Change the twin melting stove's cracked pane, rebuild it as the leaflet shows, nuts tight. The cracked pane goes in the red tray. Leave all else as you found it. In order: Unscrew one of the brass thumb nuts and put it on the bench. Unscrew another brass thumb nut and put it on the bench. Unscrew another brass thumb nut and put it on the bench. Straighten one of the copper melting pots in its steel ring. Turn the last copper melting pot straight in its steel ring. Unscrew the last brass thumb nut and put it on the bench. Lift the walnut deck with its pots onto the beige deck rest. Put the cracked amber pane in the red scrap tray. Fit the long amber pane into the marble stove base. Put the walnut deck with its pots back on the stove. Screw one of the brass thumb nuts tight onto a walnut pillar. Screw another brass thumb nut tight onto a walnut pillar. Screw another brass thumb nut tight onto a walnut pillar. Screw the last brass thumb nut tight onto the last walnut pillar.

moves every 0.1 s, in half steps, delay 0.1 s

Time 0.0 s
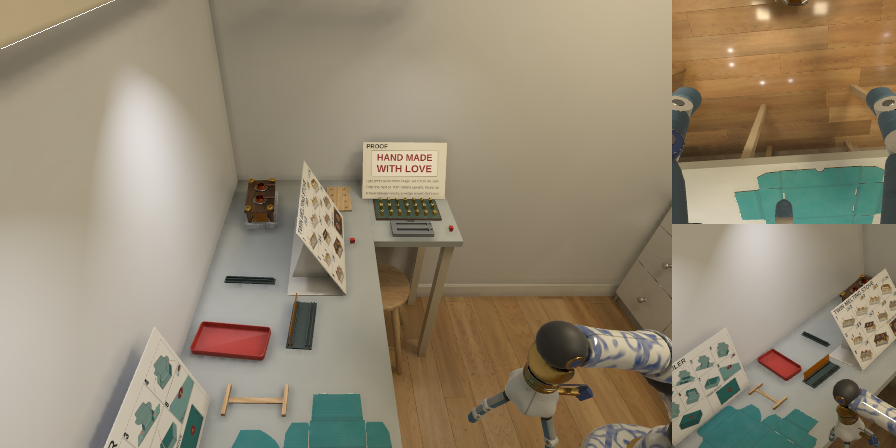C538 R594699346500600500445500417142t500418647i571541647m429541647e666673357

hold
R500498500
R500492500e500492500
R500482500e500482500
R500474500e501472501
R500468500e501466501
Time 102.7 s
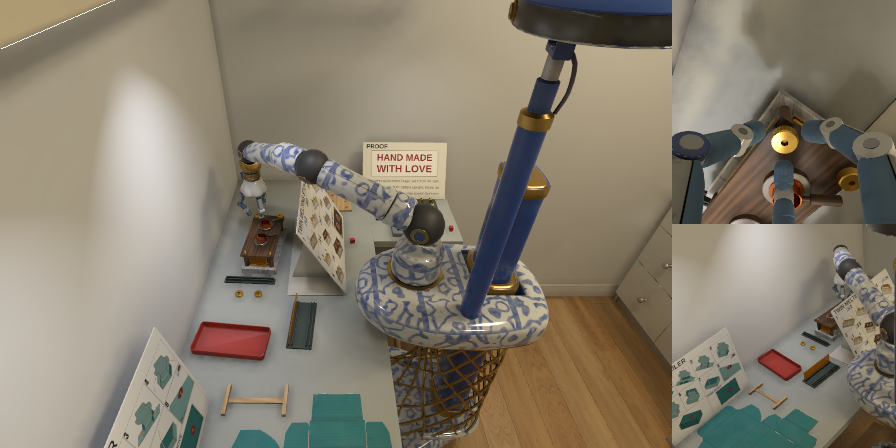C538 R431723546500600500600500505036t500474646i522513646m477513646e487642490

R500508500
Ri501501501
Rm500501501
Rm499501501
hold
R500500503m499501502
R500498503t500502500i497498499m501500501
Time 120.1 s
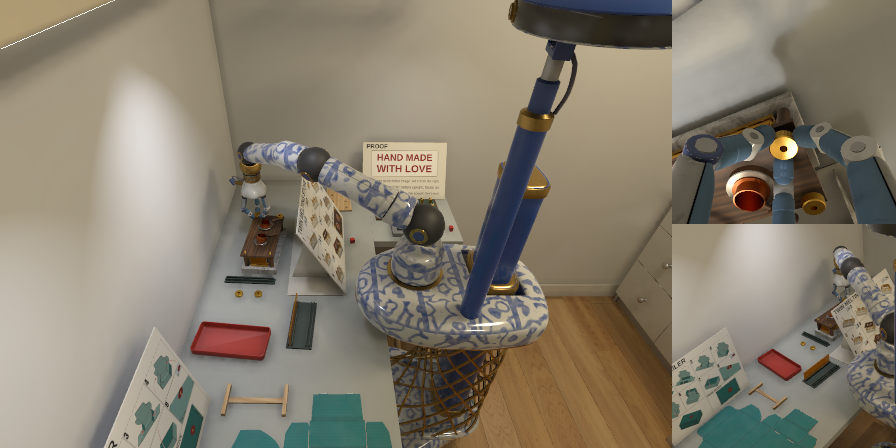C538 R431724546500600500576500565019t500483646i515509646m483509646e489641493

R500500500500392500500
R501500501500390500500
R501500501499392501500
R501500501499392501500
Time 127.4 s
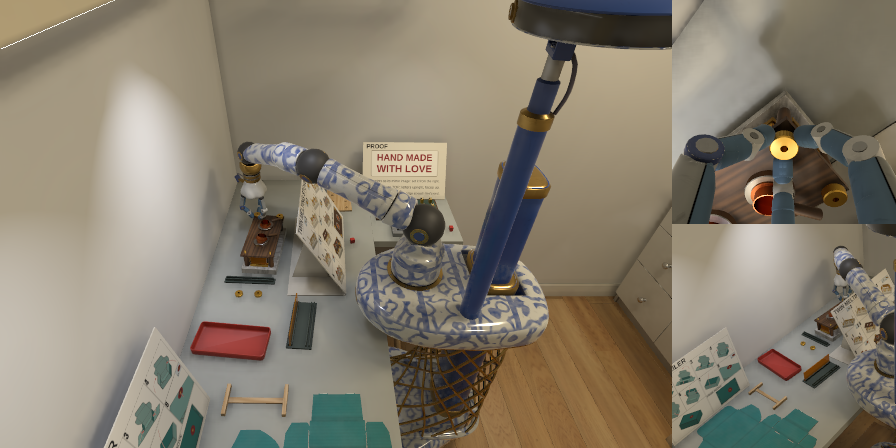C538 R431724546500600500592500540020t500483647i515509646m483509647e488642492

R501500501500392500500t500509496m512495494
R500500500500392500500i492493496m513495494
R501500501500392500500
R501500501499392501500
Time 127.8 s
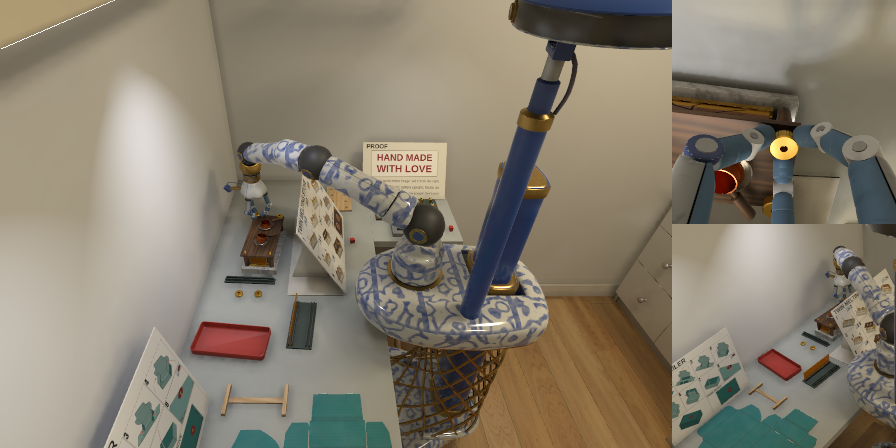C538 R431724546500600500534500594020t500483646i515509646m483509646e490640494

R500500500499392501500
R500500500500392500500
R499500501500390500500
R500500503500392500500
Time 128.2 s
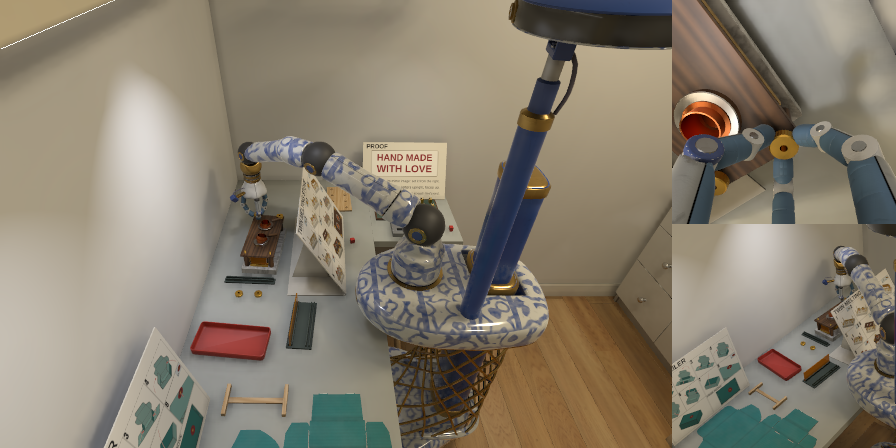C538 R431724546500600500453500588020t500482647i515508646m484509646e492639497

R499500501500392500500
R499500501500392500500
R499500501500392500500
R499500501501392501500i491495495m510495495
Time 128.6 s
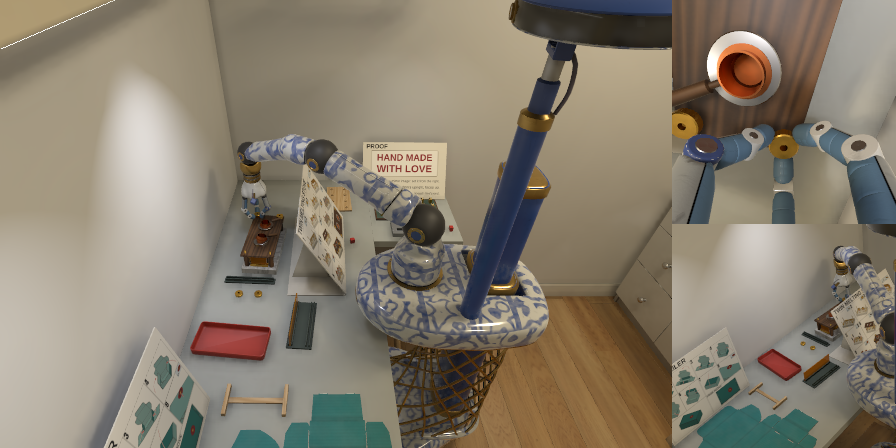C538 R431724546500600500403500525020t500482647i516508646m484509646e494639499

R499500501499390501500
R500500500500390500500
R497500500500392500500e505500506
R499500499500392500500
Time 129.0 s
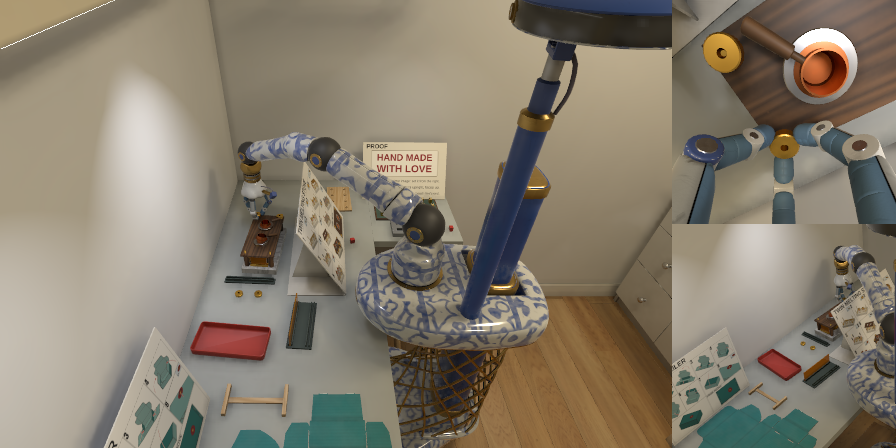C538 R431724546500600500417500445020t500483647i516508646m485509646e496638502

R500500500500392500500
R500500500500392500500
R500500500499396501500
R499500499499414501500
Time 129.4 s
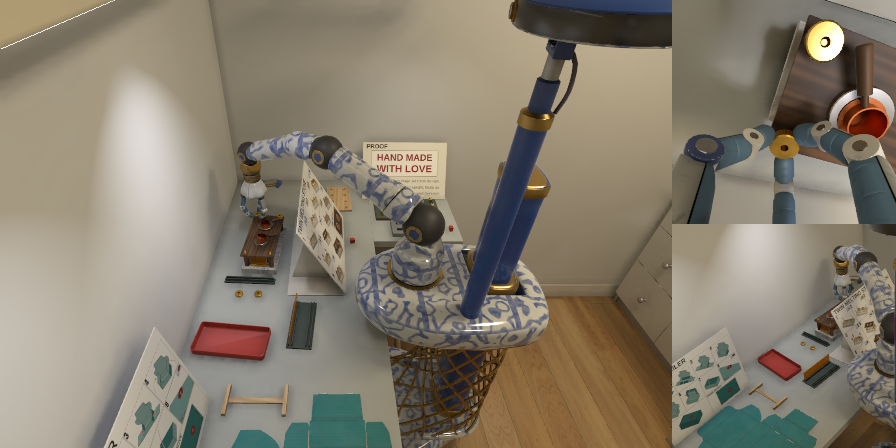C538 R431724546500600500484500401020t500483647i516508646m484509646e497638505

R499500499500438500500
R500494500501468501500
R500490500
R500492500500500500500t500508497i492494496m508495497
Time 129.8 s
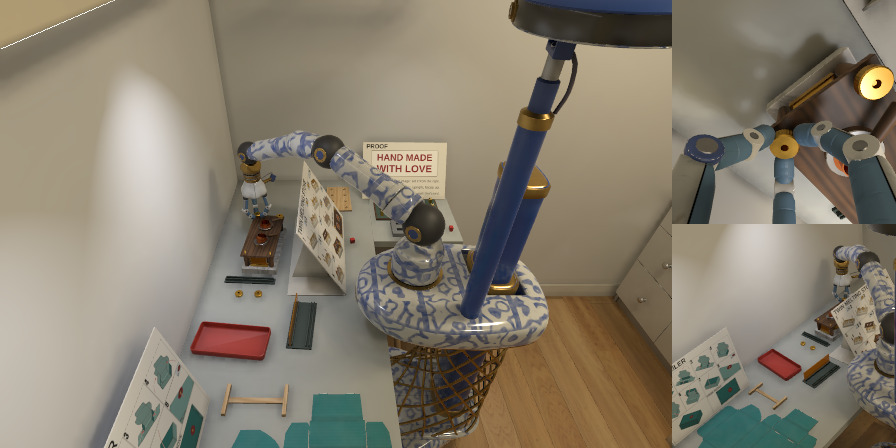C538 R431724546500600500532500405020t500483647i516508646m484509646e498638506

Rt500507497i494495496m506496497
Ri494495497
Rm507496497
R500496500
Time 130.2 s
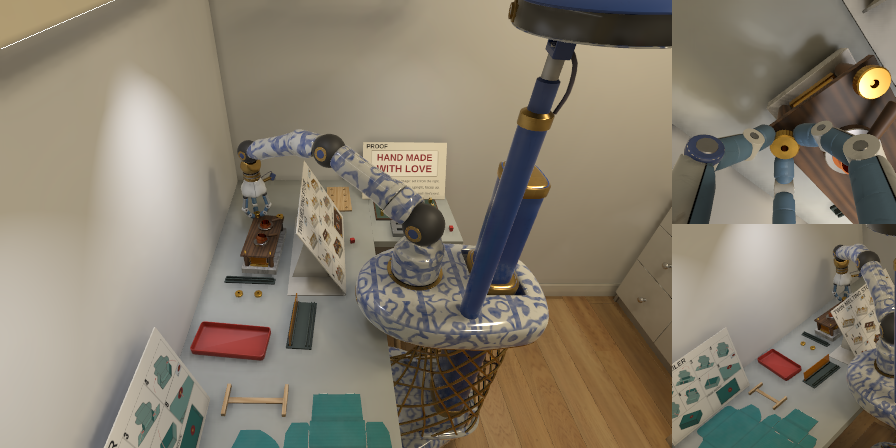C538 R431723546500600500532500405020t500483647i516508646m484509647e498638506

R500480500500502500500
R501462492500508500500
R498466456500524500500
R496480418500540500500
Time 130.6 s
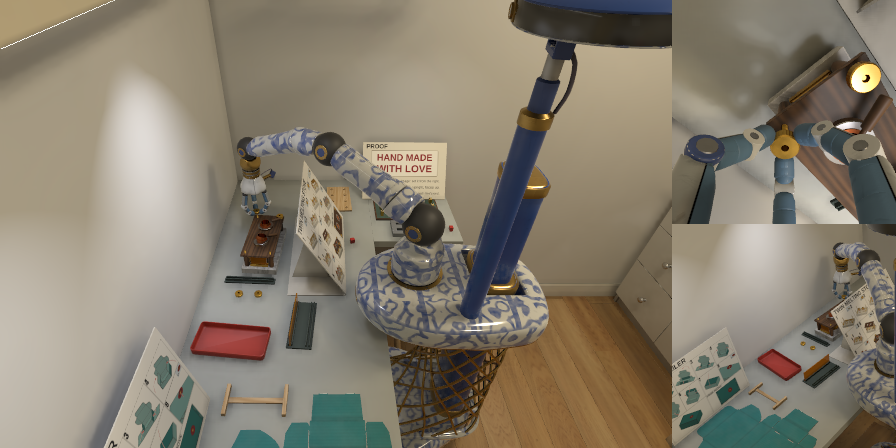C538 R431719546499600500530500404020t500483646i516509646m484510647e499635505

R495490401500548500500i492495496m508495496
R496496396499548499500t500508497i491495496m509494496
R498498395499546499500t500508496i490494495m510493495
R496498394499546499500t500509496
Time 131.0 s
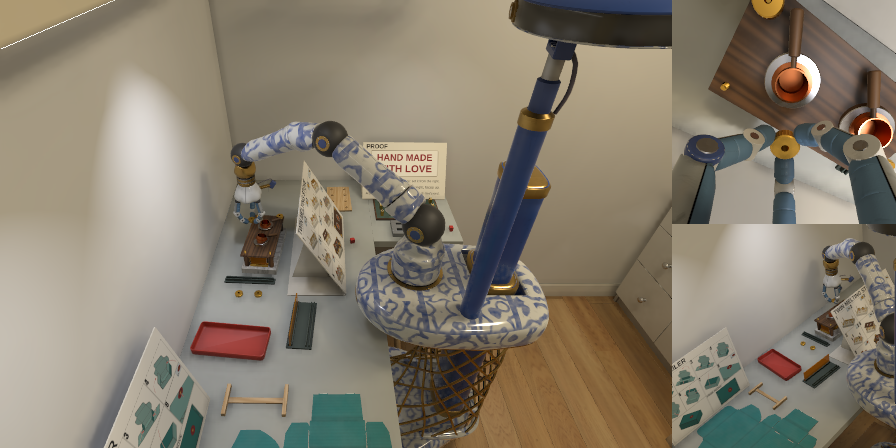C538 R430716526499600501497501400020t500483647i516509646m484509647e499622495

R495498395499546499500
R495500395499546499500m511494495
R495500395499548499500
R495500395500548500500
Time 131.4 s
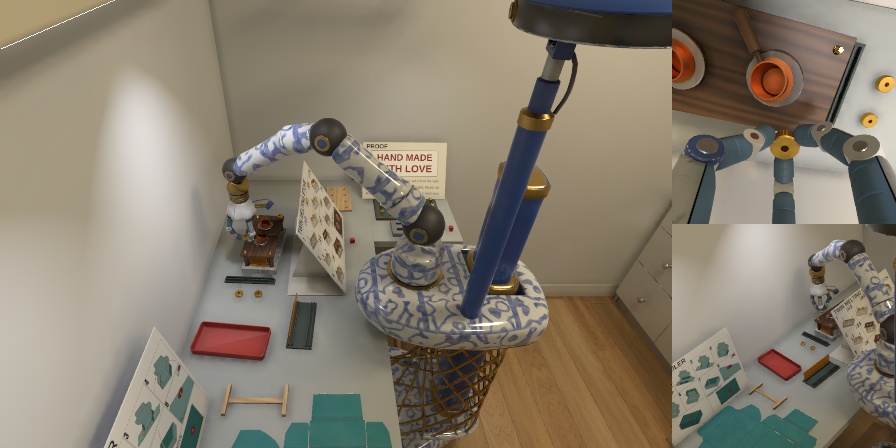C538 R429716502500600501462500408020t500483646i516509646m484509647e498615481

R495498395500546500500
R495498395499546499500
R495500395497546500500e496494432
R495502395500548500500e496498432
